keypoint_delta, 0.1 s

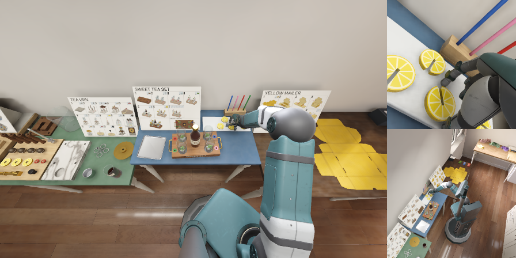R 279 765 519, 0 100 1, 14 -1 99, 27, tips -2 18 124, 32 75 125, 6 44 76. Base. Head 44 57. Camera 792, 0 84 54, 100 0 0

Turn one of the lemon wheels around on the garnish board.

R500500500499500496501500504t497499500i504502500m500500500 B500500500
